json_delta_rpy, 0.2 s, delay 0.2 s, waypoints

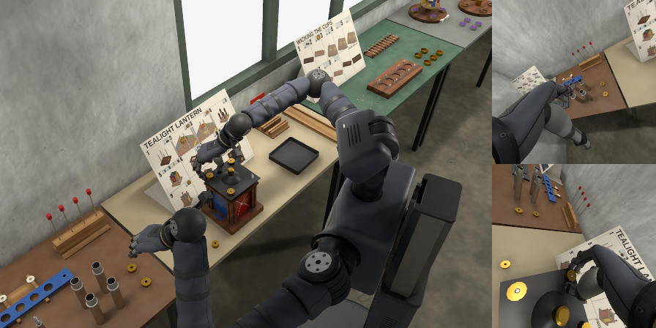R 559 -77 188, 0 0 -100, 86 52 0, 28, tips 15 25 124, 24 68 125, 7 68 125, -10 41 61, -21 40 54. L 443 343 347, 0 0 -100, -100 0 0, 96, tips 15 12 123, 21 -106 124, 4 -106 125, -13 -107 122, -28 -104 102. Base. Camera -26 826 1287, 32 -64 -70, -90 -45 0

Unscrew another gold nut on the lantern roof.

{"right": {"position": {"x": -0.3, "y": 1.0, "z": -0.1}, "rotation": {"roll": 0.2, "pitch": 0.2, "yaw": -46.0}, "thumb": {"thumb_x": 0.7, "thumb_y": 0.4, "thumb_z": 0.1}, "index": {"index_x": -0.2, "index_y": 0.2, "index_z": -0.2}, "middle": {"middle_x": 0.0, "middle_y": 0.1, "middle_z": 0.0}, "ring": {"ring_x": 0.0, "ring_y": 0.2, "ring_z": 2.5}, "little": {"little_x": 0.0, "little_y": -1.0, "little_z": 5.0}}, "left": {"position": {"x": 0.3, "y": 0.1, "z": -0.2}}, "base": {"forward": 0.4, "left": 0.1, "turn_left": 0.0}}
